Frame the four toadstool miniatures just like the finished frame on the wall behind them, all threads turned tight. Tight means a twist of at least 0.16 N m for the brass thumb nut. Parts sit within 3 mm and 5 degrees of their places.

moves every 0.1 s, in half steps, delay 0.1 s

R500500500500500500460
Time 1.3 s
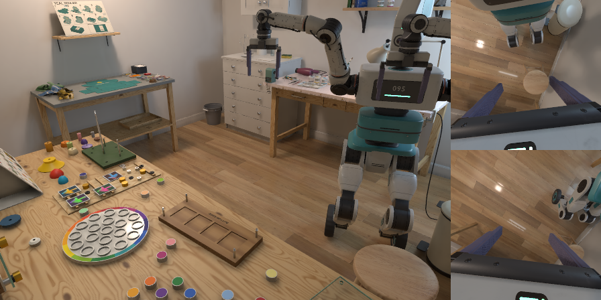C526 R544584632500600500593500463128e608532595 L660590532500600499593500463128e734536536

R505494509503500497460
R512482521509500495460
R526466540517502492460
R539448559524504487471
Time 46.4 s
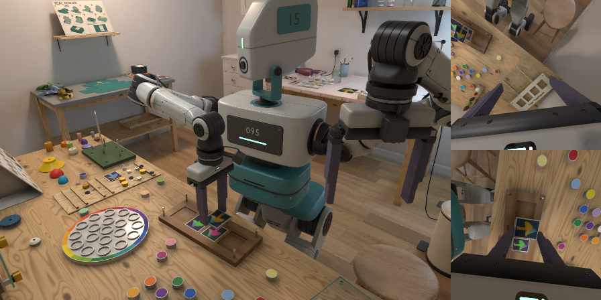C526 R493637421500600500435500424063e442559475 L562584365500600500600500498128e618551402

R540526481
R515526491
R502516496
R500506500
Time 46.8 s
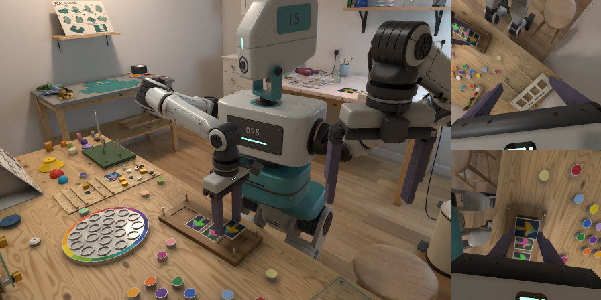C526 R498642418500600500435500424063e446561471 L562584365500600500600500498128e618551402

hold
hold
R499508502
R500516500500498500500
R500522500
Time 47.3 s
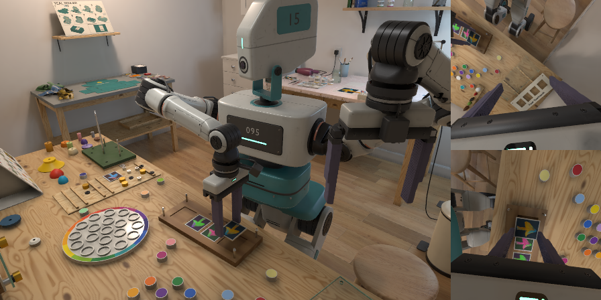C526 R498644418500600500436500423063e445562470 L562584365499600500600501498128e618551402

R500526500
R500526500
R500522500
R500516500
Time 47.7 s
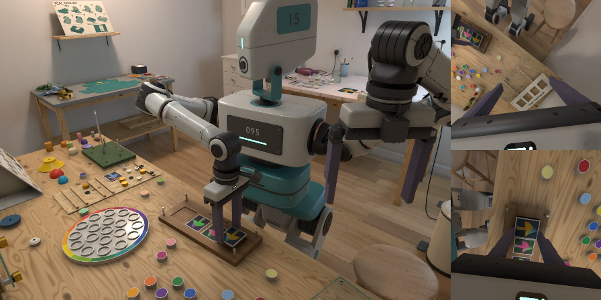C526 R499649418500600500436500423063e445565469 L562584365499600500600501498128e618551402

R500510500
R500506500
R500506500
hold
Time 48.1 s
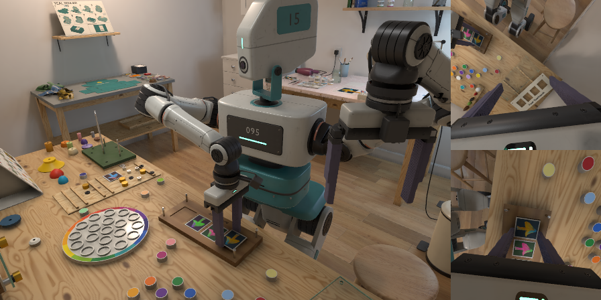C526 R498651418500600500436500423063e445565469 L562584365499600500600501498128e618551402

R500502500
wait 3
R498502499
hold
hold
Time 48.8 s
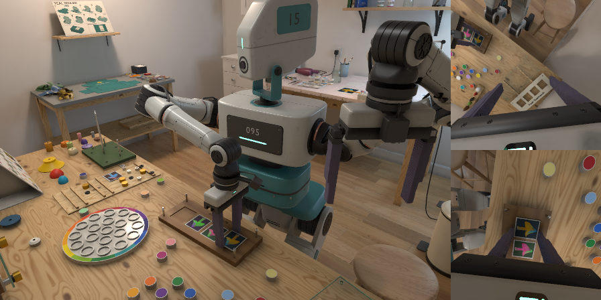C526 R498651418500600500436500423063e445566469 L562584365499600500600501498128e618551402

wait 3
R499502497500502500500
R497502497
hold
hold
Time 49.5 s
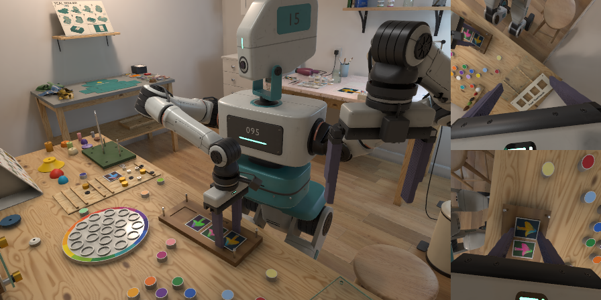C526 R498651418500600500435500424063e445566469 L562584365499600500600501498128e618551402

hold
hold
hold
R498502499500500500510
R498502499500500500507
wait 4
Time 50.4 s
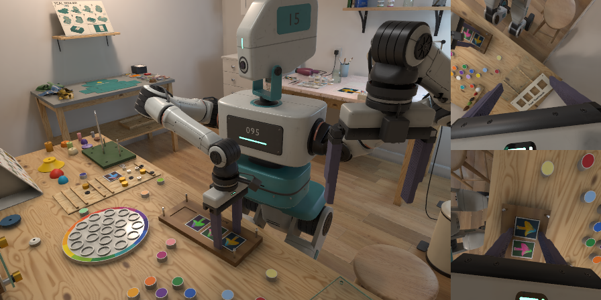C526 R498651418500600500435500424070e445566469 L562584365499600500600501498128e618551402

R502492501
R502476501
R497454503500500500495
R489432506
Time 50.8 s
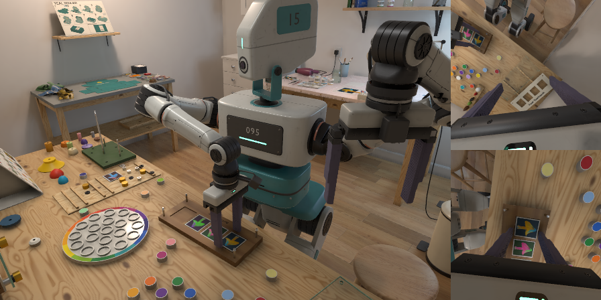C526 R498646418500600500435500424065e445563470 L562584365499600500600501498128e618551402

R471434524
R445458549e454472558
R425480565
R420494569502502501500
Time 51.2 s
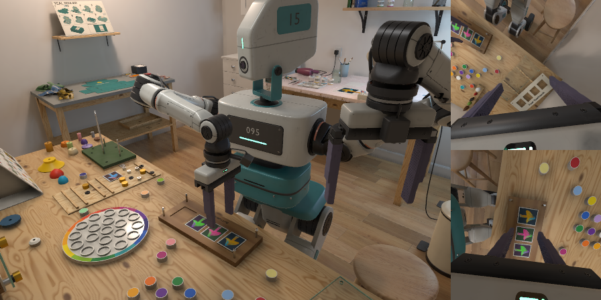C526 R489636426500600500435500424065e435558482 L562584365499600500600501498128e618551402

R420500569
R420500569
R418500568e448510591
R418500568502502501500e454512596
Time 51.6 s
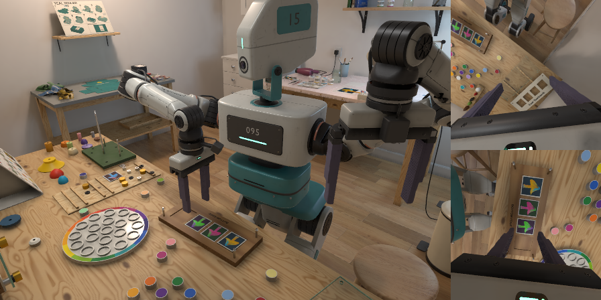C526 R469636443500600500435500424065e422560502 L562584365499600500600501498128e618551402

R420500569e461520596
R420500569e468524600
R420500569
R420500569502502501500
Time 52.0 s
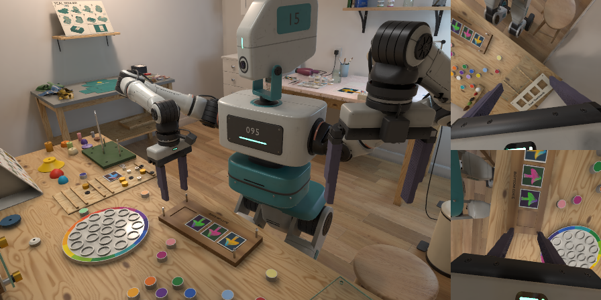C526 R453635456500600500434500425065e414566524 L562584365499600500600501498128e618551402

R418500568
R418500568
R418500568
R420500569e511540582
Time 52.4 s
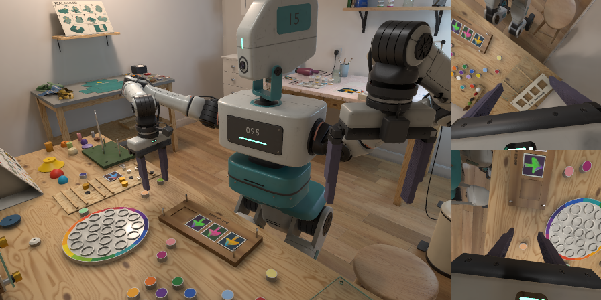C526 R433636474501600500433500425065e413577546 L562584365499600500600501498128e618551402

R418500568501502503500
R418498568
R418498568502502501500
R417498568
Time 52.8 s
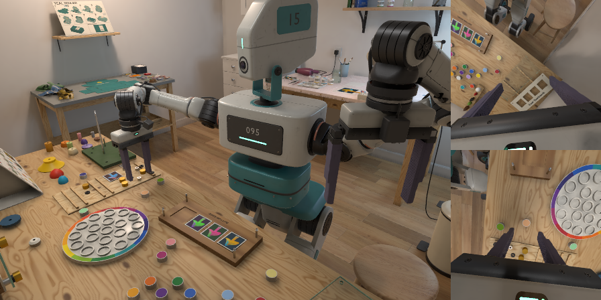C526 R417636487501600499433500426065e417587562 L562584365499600500600501498128e618551402

R417500568
R417500568
R418504568
R419512567501502503500
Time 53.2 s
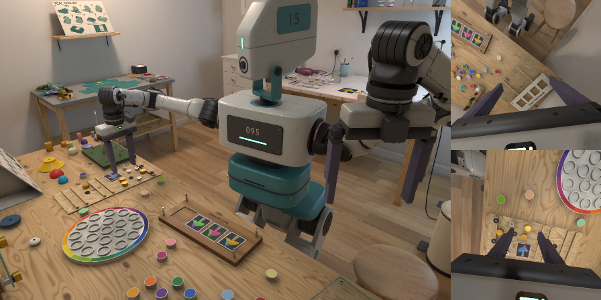C526 R399636502501600499432500426065e421594571 L562584365499600500600501498128e618551402

R430526558
R445542543504502502500
R464546525
R484538510
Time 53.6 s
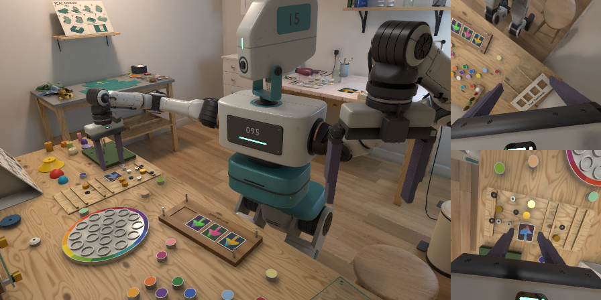C526 R386643514501600500432501427065e424598574 L562584365499600500600501498128e618551402

R494522504
R497508501499500502500
hold
hold
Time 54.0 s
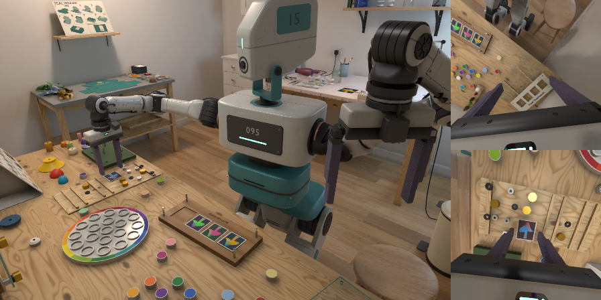C526 R385647515500600500432500427065e425599575 L562584365499600500600501498128e618551402

hold
hold
R501508498
R500516500
R500520500500502500500
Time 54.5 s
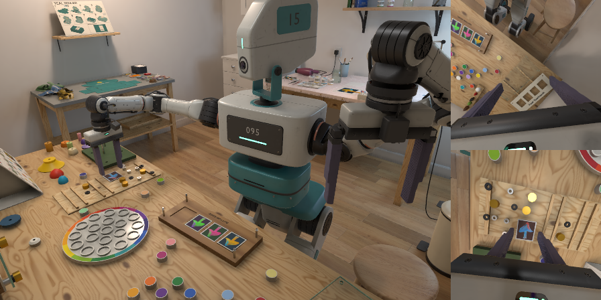C526 R385649514500600500432500427065e425599576 L562584365499600500600501498128e618551402

R500522500
R500520500
R500516500e502508501
Re503510499
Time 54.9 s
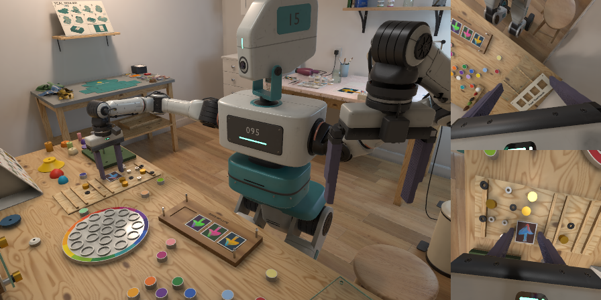C526 R385653514500600500431500428065e425600576 L562584365500600500600500498128e618552402

R500502500
hold
hold
hold
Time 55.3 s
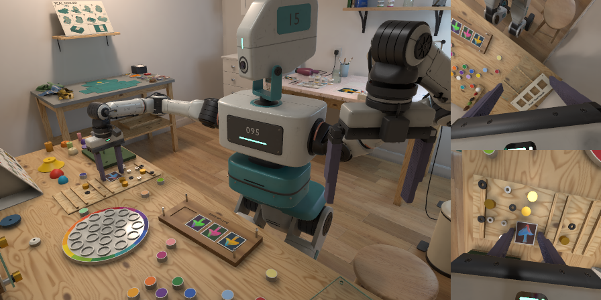C526 R385653514500600500431500428065e425600576 L562584365499600500600501498128e618551402

R499500502500500500481
hold
R500500500
hold
hold
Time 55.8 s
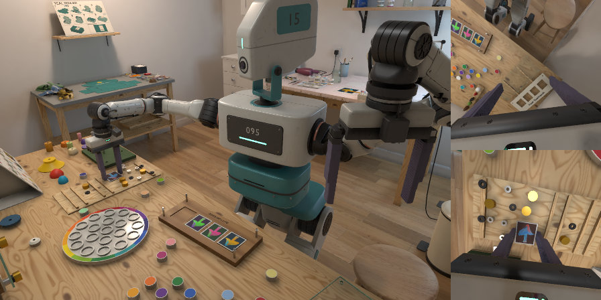C526 R385654514500600500431500428055e425600576 L562584365499600500600501498128e618551402

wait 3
R500484500
R501466498500502500500
R508444493500512500500
R517432486500524500500
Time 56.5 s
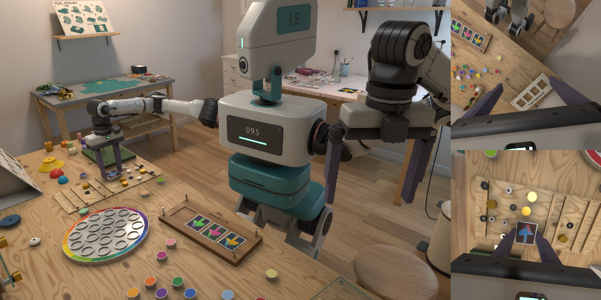C526 R385646514500600500428500431055e424599575 L562584365500600500600500498128e618551402

R536438468500532500500
R555456452501536498500
R566474442501536498500
R571490440500536500500
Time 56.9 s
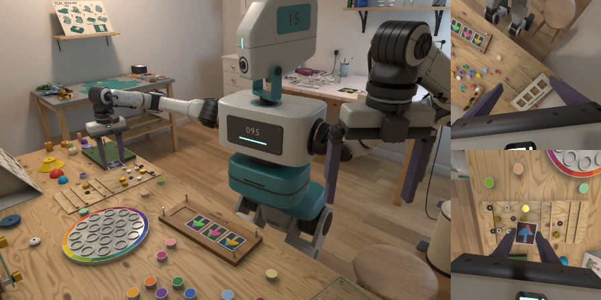C526 R394636506500600500414500449055e421594570 L562584365500600500600500498128e618551402

R571498440500536500500
R571500440498538499500
R572500438498538499500e483464464
R572500438498536499500e482460457
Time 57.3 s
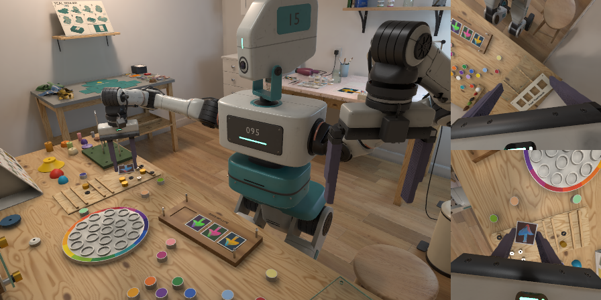C526 R413636491499600501402499478055e417587563 L562584365500600500600500498128e618551402

R570500437498536499500e483458451
R570502437499538497500e484456442
R572500438499538497500
R572500438498536499500
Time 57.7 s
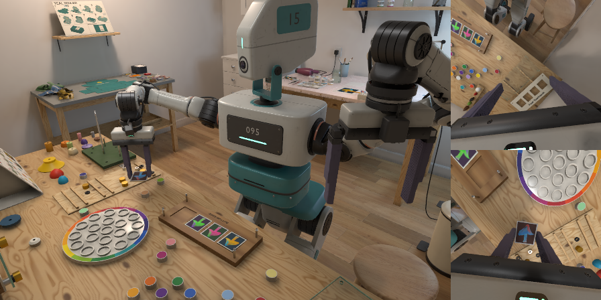C526 R429636477500600501400500506055e413577550 L562584365500600500600500498128e618551402

R570500437498536499500
R570500437498538499500
R570500437498538499500e507452422
R572500438498536499500
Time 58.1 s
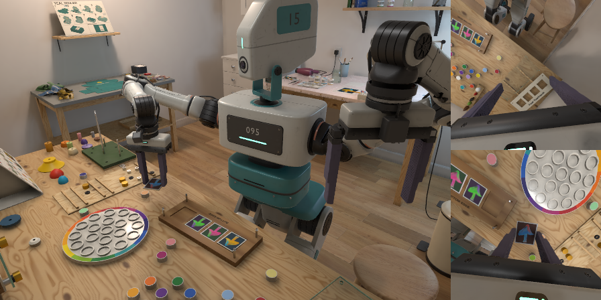C526 R444636464500600501406499534055e414567531 L562584365500600500600500498128e618551402

R570502437498536499500
R569508439498536499500
R559514448498532499500
R547520460498526499500
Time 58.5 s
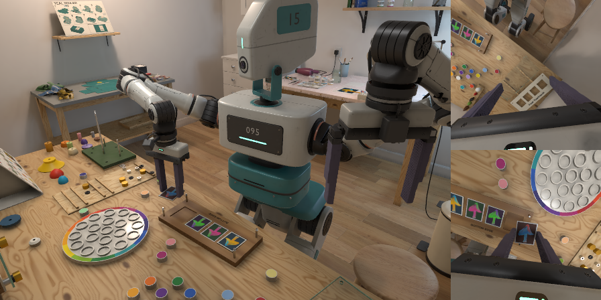C526 R460638451500600501418499557055e418560512 L562584365500600500600500498128e618551402

R526524477498518499500
R509524491498510499500
R501514498
hold
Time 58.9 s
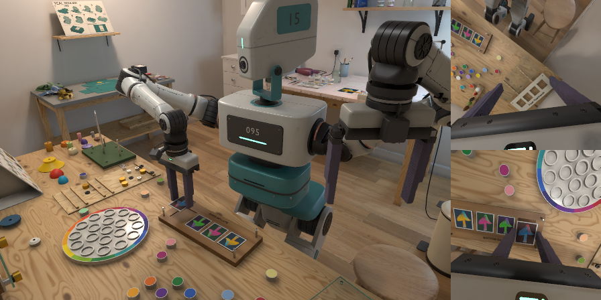C526 R463642448500600501424500565055e419561507 L562584365500600500600500498128e618551402

R500500500
hold
R500502500
R500508500
R500516500e502498496
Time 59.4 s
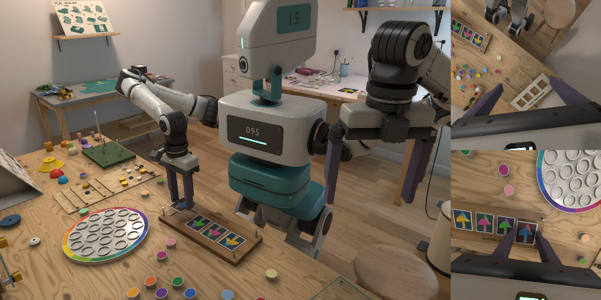C526 R463642448500600500424500564055e419561507 L562584365499600500600501498128e618551402

R499522502
R500526500
R500526500
R502522501
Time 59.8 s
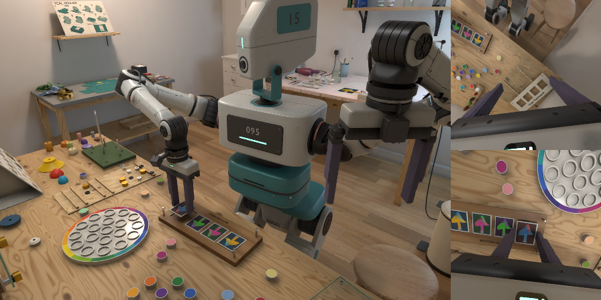C526 R463648448500600501424500564055e419562506 L562584365499600500600501498128e618551402

R502516501
R500510500
R500508500
R500506500
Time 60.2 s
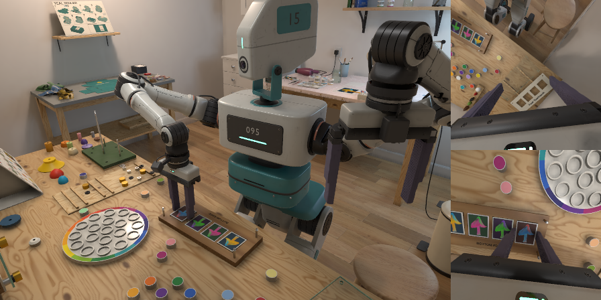C526 R463651448500600500424500564055e419563505 L562584365499600500600501498128e618551402

hold
R500502500
hold
hold
